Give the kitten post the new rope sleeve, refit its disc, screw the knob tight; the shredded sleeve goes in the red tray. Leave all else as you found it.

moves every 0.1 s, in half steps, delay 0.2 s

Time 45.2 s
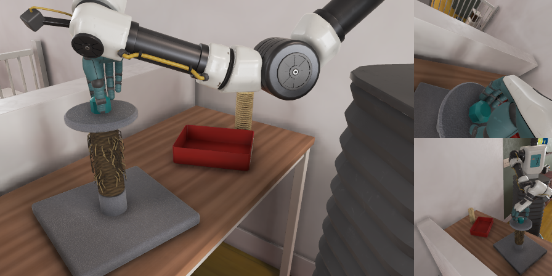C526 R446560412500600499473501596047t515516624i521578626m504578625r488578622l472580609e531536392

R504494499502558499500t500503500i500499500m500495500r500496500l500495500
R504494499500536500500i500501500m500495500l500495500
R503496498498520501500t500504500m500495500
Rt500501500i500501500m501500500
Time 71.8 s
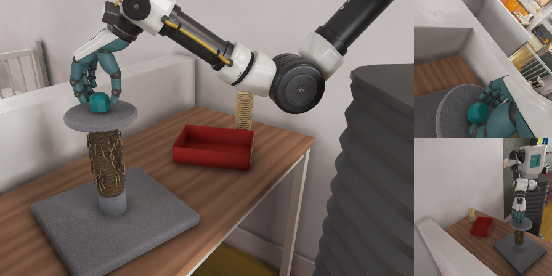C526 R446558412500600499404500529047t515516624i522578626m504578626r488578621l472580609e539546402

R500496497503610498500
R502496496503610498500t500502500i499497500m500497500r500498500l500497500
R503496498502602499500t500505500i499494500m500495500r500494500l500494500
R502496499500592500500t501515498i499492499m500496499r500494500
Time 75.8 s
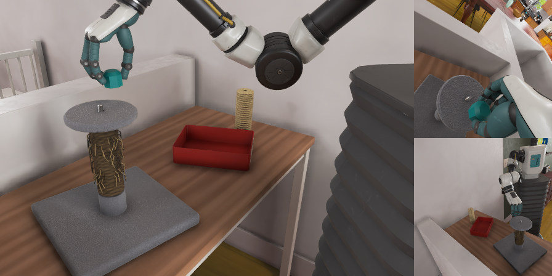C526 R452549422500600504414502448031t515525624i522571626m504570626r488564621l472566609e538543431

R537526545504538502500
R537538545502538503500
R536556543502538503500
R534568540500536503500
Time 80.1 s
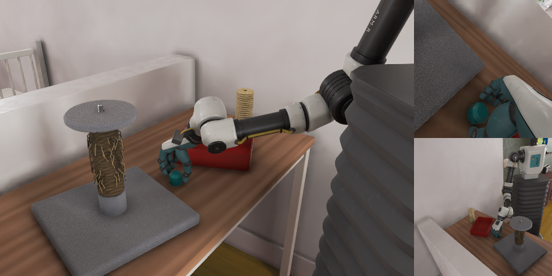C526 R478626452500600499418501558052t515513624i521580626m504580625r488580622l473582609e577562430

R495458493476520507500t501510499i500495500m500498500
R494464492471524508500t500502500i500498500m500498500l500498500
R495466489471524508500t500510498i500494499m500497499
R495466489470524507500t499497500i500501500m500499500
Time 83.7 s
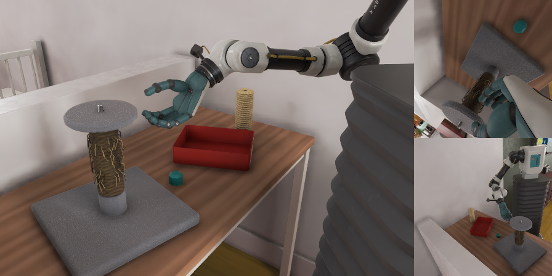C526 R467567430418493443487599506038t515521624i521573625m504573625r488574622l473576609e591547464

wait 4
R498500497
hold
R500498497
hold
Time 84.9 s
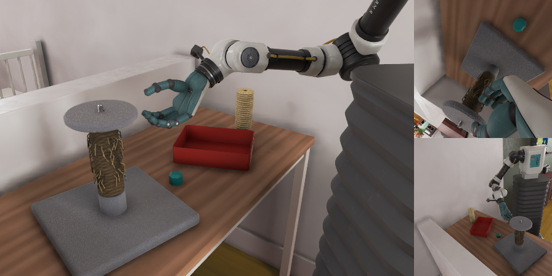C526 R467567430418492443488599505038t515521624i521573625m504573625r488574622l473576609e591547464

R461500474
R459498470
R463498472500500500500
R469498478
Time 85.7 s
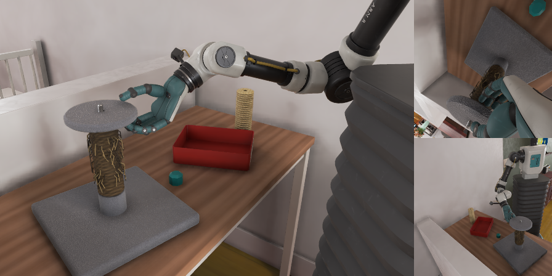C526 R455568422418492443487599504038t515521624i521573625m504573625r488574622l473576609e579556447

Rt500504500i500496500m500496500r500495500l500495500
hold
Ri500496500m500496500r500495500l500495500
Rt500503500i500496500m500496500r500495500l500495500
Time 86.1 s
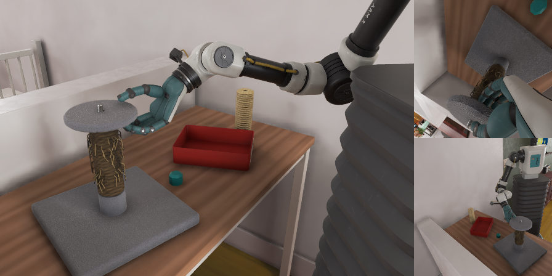C526 R455568422418492443488599504034t515522624i521571625m504571625r488571622l472573609e578556446

Ri500496500m500496500r500495500l500495500
Rt500503500i500496500m500496500r500495500l500495500
Ri500496500m500496500r500495500l500495500
Rt500503500i500496500m500496500r500495500l500495500
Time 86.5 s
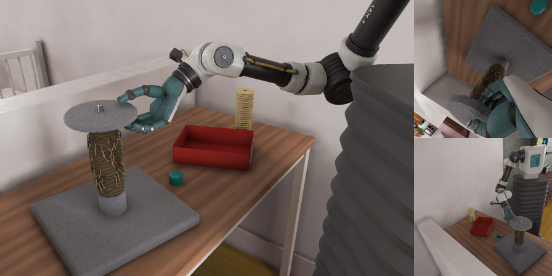C526 R455568422418492443488599504026t515526624i521566625m504566625r488565622l472567609e578556446

Rt500503500i500496500m500496500r500495500l500495500
Rt500503500i500495500m500496500r500495500l500495500
Rt500504500i500495500m500496500r500495500l500495500
Ri501500500m500496500r500495500l500495500
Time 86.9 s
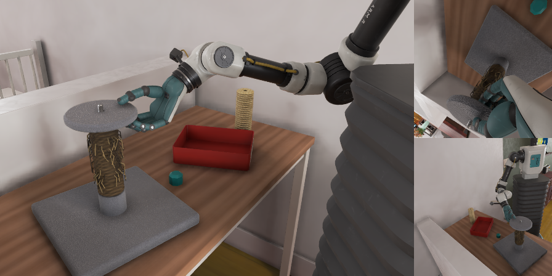C526 R455568422418492443488599504018t515529624i521562625m504562625r488559622l472561609e578556446

Rt500499500m500496500r500495500l500494500
Rm500495500r500500499
Rt501508498i500495499m500499499r500498499l501500500
Rt501517496i499491498m500499499
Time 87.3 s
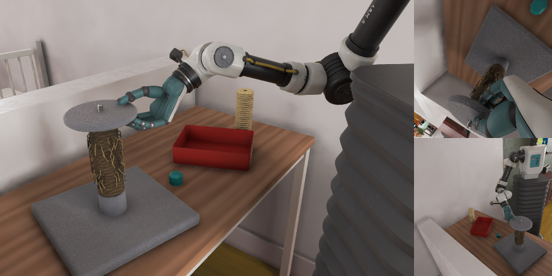C526 R455568422418492443488599504016t515528624i521561625m504557626r487554622l472554609e578556446

Rt502523493i499488497m500497498
R500494497t501520493i499489496r501497499l500501500
R502490499t501520493i499487495m500494497r501495498l500499500
R500488500
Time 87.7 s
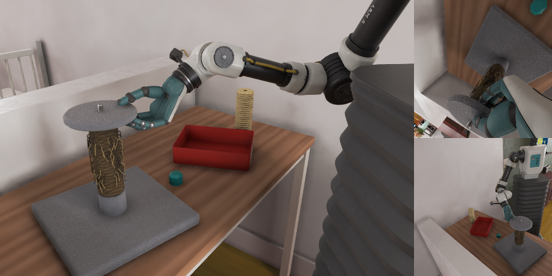C526 R455568422418492443488599504012t515532624i521560626m504558625r487555622l473555609e578556446

R502490499t501519494
R500492497r500497499
hold
hold
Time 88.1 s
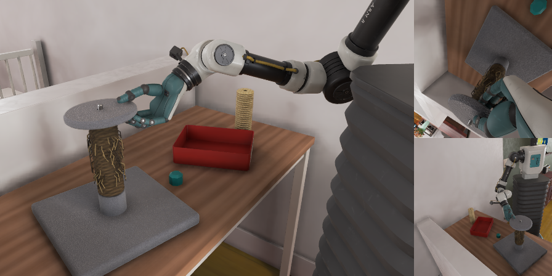C526 R455566422418492443488599504012t516532624i521559625m504557625r487554622l473554609e578556447

R500496497500500507500
R500494497501500512500
R502486499503500510500
R502472499501500509500
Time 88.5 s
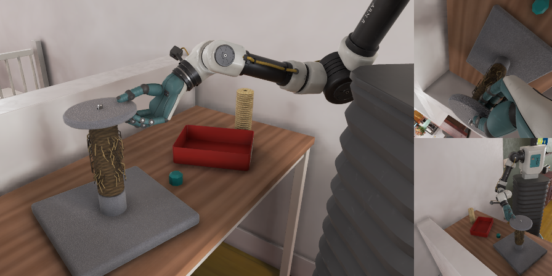C526 R455566422418490443485599505012t516531624i521559625m504557625r487554622l473554609e578556447

R499460498502500506500
R502454499t500520493i500488496m500495498r501497499
R508452497501496504500
R520456493502492506500
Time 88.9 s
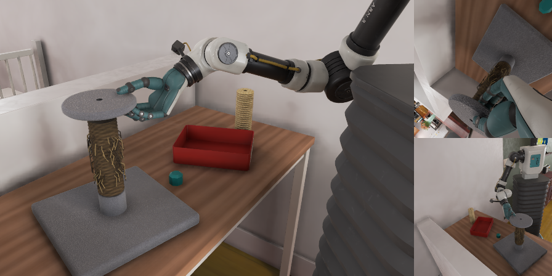C526 R455560422419487443480598506012t516531624i521559625m504557625r487554622l473554609e579556448

R541466488505484511500
R562478483507478513500
R579506480507476510500
R589532476506478505500
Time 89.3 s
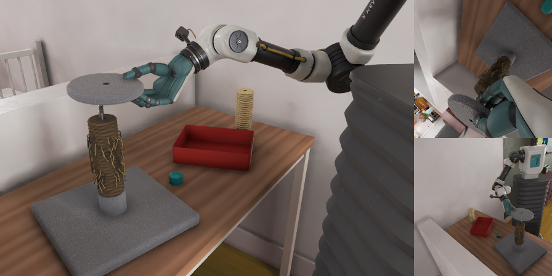C526 R461553420424485437474596507012t515531624i521559626m503557625r487554622l473554609e582552455

R587558477506480501500
R579572483505484494500
R563584492506488488500
R550594498507490483500
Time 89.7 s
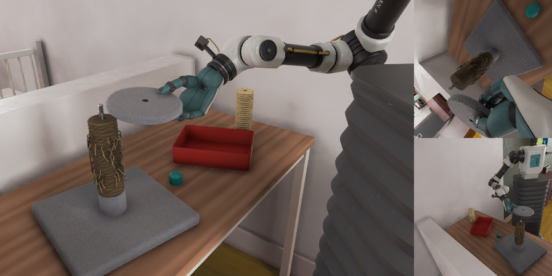C526 R479561416435486425471595507012t515531624i521559626m503557625r487554622l473554609e596545466

R535600507508492480500
R524604513508492477500
R516604516508494477500
R513602518506494478500t499520493m501496499
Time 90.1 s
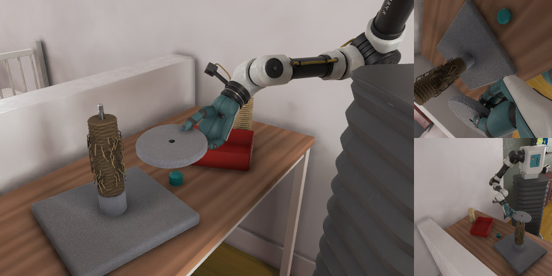C526 R489585417440499420485598511012t515531624i521559626m503557625r487554622l473554609e602547462

R512596516505494479500
R510586515504494482500
R506574508505496487500
R503564505506500491500
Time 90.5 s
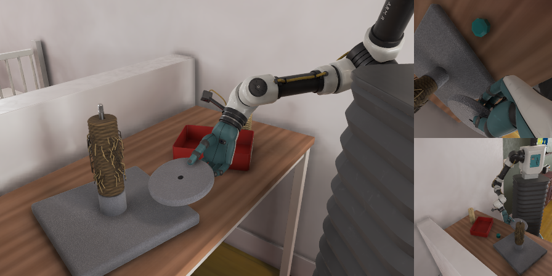C526 R492606421444511418498599514012t515531624i522559626m504557625r487554622l473554609e599552456

R501546502509502489500
R502532499514502485500
R499522498517502483500
R499522498519502479500m500495498r501495498
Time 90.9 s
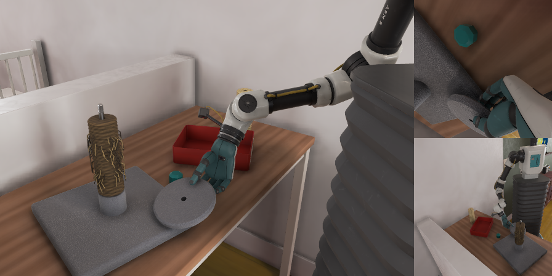C526 R492617422445518419505598519012t515532624i522559626m504557625r487555622l473554609e596555451

R500518500521502478500
R500514500520502480500r501494497l501498499
R500512497516502484500
R500510497511502487500t500516495i499492497m500497498r500495498
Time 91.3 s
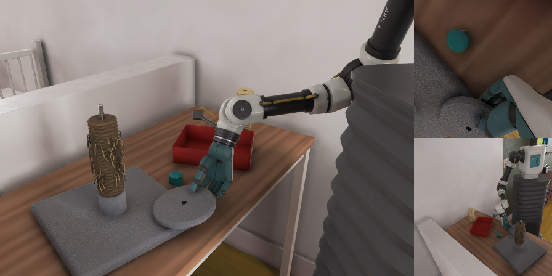C526 R493621422448536423518593531012t514531624i522559626m504557626r488556623l472557610e593558444

Rt500506499i500498500m500499500r500498499l501497499
R499502498504500495500t501501500i500502500m500502500r500501500l501500500
Rt501499500i500504500m500504500r501503500l501503500
R498498497t501498500i500506500m500505500r500504499l501504500
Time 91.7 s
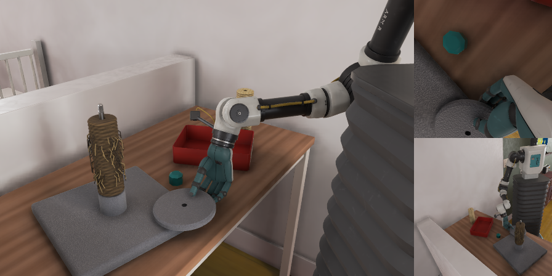C526 R493624422449544426524590537015t513528625i521558626m504558626r487557623l471558610e591560440

Rt501494499i500511499m500512499r500512498l501513499
Ri500508500m500509500r501512498l501513499
Rt501499500i500504500m500505500l502510499
Rr500502500l501503500
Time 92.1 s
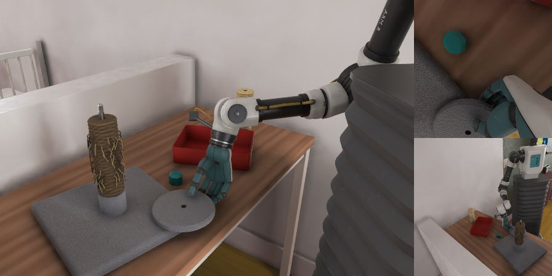C526 R493624422450545426525589537028t514524624i521567625m504567625r487566622l472566610e590560440

Rr499498500l500499500
hold
hold
R508496511
R517496524
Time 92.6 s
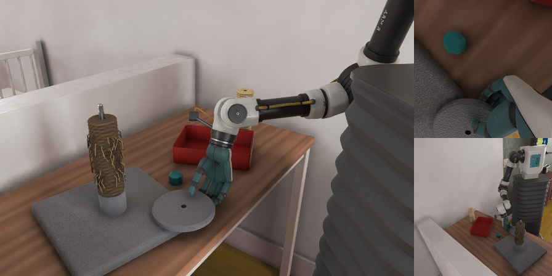C526 R493624422450545426525589537030t515524624i521569626m504569626r487570621l473572609e590560440

R528494539
R531488547
R525464546500498503500
R513442535500494507500t500495500i500506500m500506500r500505500l500506500
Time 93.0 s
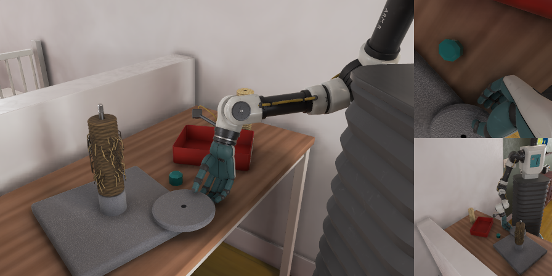C526 R496623427450545426525589537030t515524624i521569626m504569626r487570621l472571609e593558445

R491438521500486517500t500483500i500518500m500517500r500517500l500517500
R470450509500480524500t500471500i500528500m500524500r501522502l499525497
R456460504501476529500t500476500m500522500r501519500l500519496
R452466502501476532500m500514499r500514499l500510496
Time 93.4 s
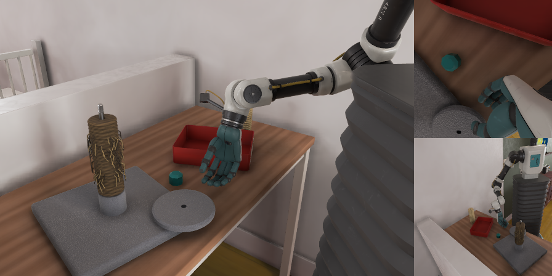C526 R498613435451541423515591539050t515515625i521580626m504580626r487580622l472584610e597549460

R454470504502478533500
R455474503502480533500
R457476501503480535500
R456478497503480535500
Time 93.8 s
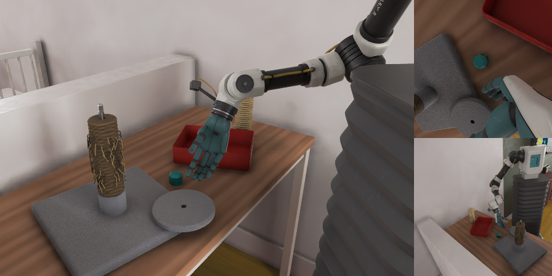C526 R489607435456532416491591540088t515495625i522598626m504598625r488597622l472596607e593548462

R458480496503482535500
R456482497503484535500
R456482497504484536500
R458484496504486536500
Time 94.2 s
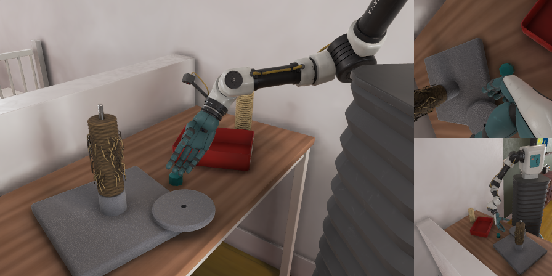C526 R481602435462523411463585538088t515495625i522598626m504598625r487599621l473595607e588548462

R458482493507486537500
R458482493507488537500
R458480493507488537500
R460480492508488536500
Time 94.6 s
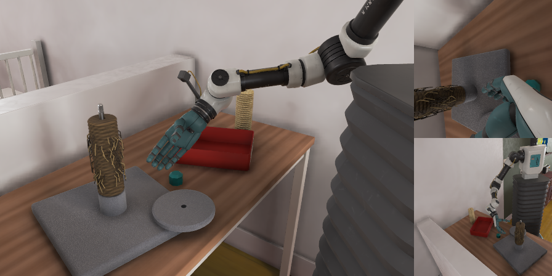C526 R472599435466516407438571535088t515495625i522598626m504598625r487599621l473595607e581549460

R459478490510490537500
R457478489511490539500
R460480485512490538500
R462480481511490536500
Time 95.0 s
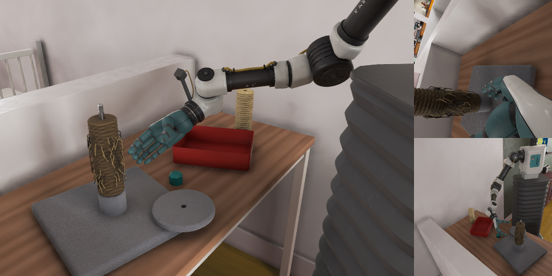C526 R463595433470512405419550532088t515495625i522598626m504598625r487599621l473595607e573549457

R464482477511492536500
R464480474511494536500
R470482472511494532500
R475486476510496527500
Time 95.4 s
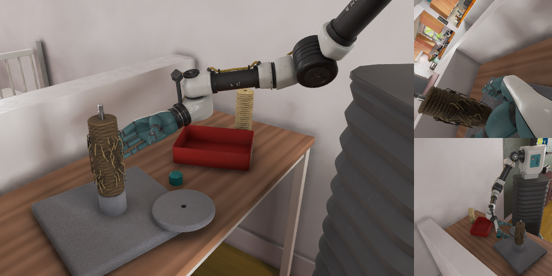C526 R454591429473512404406521529088t515495625i522598626m504598625r487599621l473595607e560548452

R483490483507496520500
R491492487505498514500
R497492492
hold
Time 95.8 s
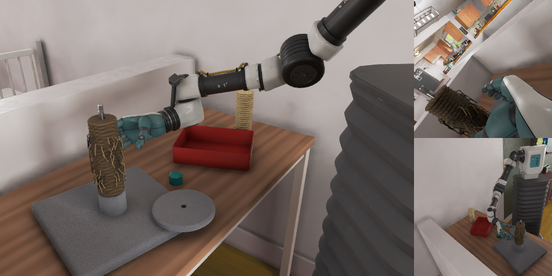C526 R449589425474512404404503527088t515495625i522598626m504598625r487599621l473595607e554547449

hold
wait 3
R504496499
hold
hold
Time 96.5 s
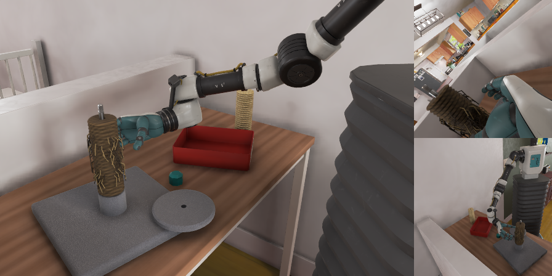C526 R448589425474513404404500527088t515495625i522598626m504598625r487599621l473595607e553546448

R502494499
hold
hold
R498496484
R494496467
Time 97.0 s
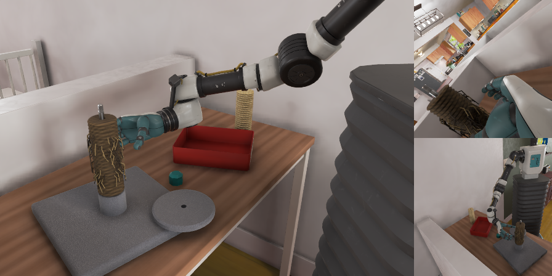C526 R448589425474513404404500527088t515495625i522598626m504598625r487599621l473595607e553546448

R490496448
R487496438
R485494432500500503500
R484494433t500505500i499496500m500495500r500494500l500496502
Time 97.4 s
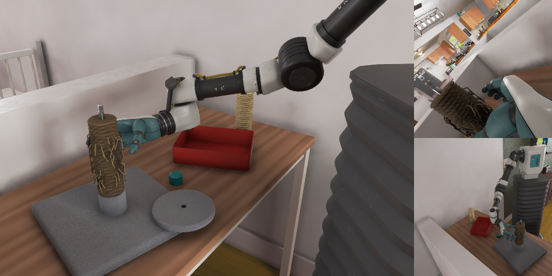C526 R446589418474513404404500526088t515495625i522598626m504598625r487599621l473595607e553548446

R488496445t500509500
R492496461t500504500i500496500m500495500r500494500l500497501
R499496481t500503500i500496500m500495501r500496500
Rt500502500i500496500m500496500
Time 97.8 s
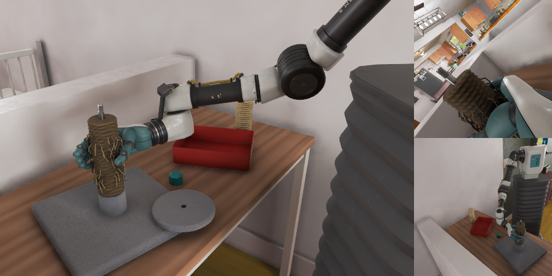C526 R443589406474512404404499526078t515501625i521594626m504594625r487593621l473592608e552550438

Rt500503500i500499500m500499500
Rt501516500i500494501m500496500r500496500l500498501
Rt500503500i500496500m500495500r500494500l500492501
Rt500502500i500497500l500493501
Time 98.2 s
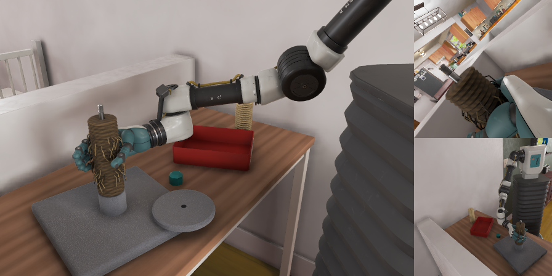C526 R443588404474512404404499527072t515504625i521591626m504590625r487590621l473591608e552551437

Rt499501499i500499499m500495500r500495500
Rt500502500i500497500m500495500r500495500l500497500
Rm500495500r500495500l500496500
Rt500504500i500495500m500495500r500495500
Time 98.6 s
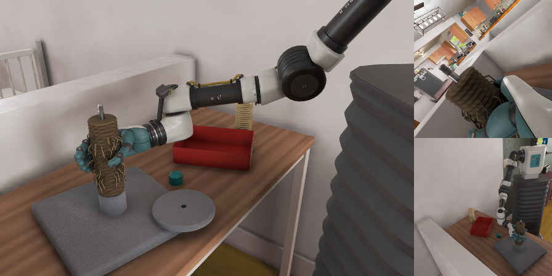C526 R443588404474512404404499527060t515511625i521586626m504584625r487583621l473584609e552551437

Rm500495500r500495500l500497500
Ri500496500m500495500r500495500l500497500
Rt500504500i500495500m500495500r500495500l500496500
Rt500504500i500495500m500495500r500495500
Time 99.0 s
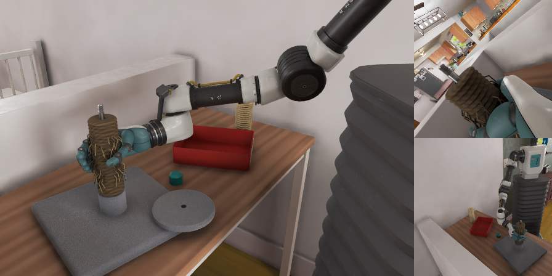C526 R443588404474512404404499527050t515514625i521581626m504578625r487577621l473579610e552551437

Rt500499500i500495500m500495500r500495500l500496500
Ri500494500m500495500r500495500l500501500
Rt500498500i500494500m500495500r500496500l500502500
Ri500494500m500495500r500496500
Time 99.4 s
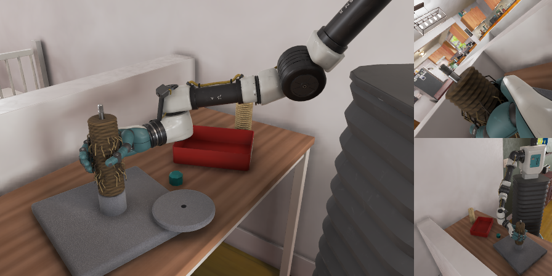C526 R443588404474512404404499527043t515516625i521575626m504571625r487571621l472576609e552551437

Ri500494500m500495500r500496500
Ri500494500m500495500r500496500l500501500
Ri500499500m500495500r500496500
Rm500495500r500496500
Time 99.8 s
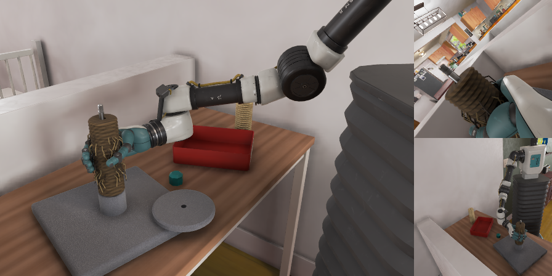C526 R443588404474512404404499527037t515514625i521568626m504565625r488566621l472578609e552551437

Rm500494500r500496500l500501500
Rm500494500r500496500
Rm500494500r500495500
Rm500494500r500501500l500501500
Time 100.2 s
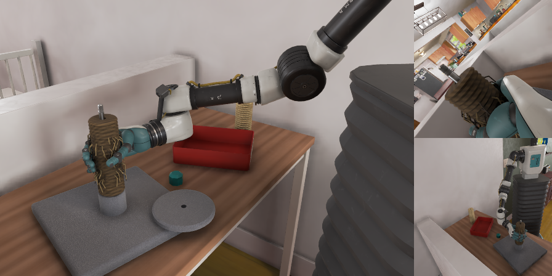C526 R443588404474512404404499527034t515514625i521568626m504559626r488561621l472579610e552551437

Rt500506499i500497499m500499499r500499500
Rt502525495i500488496m501496497r500497499
Rt503541487i499480493m501492494r501494498l500499500
R502494499t504544482i499478491m501488493r501491497
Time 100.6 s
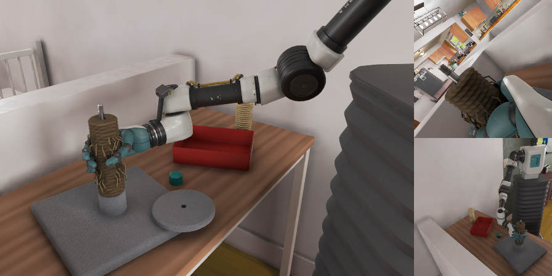C526 R443588404474512404404499526029t515516624i521566625m504554625r487561622l472580610e552551437

R502482499t503537485i499480493m500488494r501490496
R502468499t503533487i500482494m500490495l500498500
R503454500t503532488i500484495m501491496
R503446500t504534487
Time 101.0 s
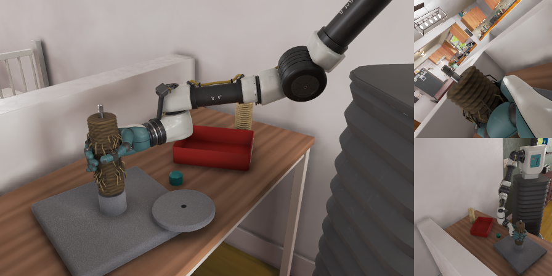C526 R443587404474512404404499527013t515528621i519560622m503551622r487559621l472579609e552551437

R503440500
R503440500
R503440500
R503440500
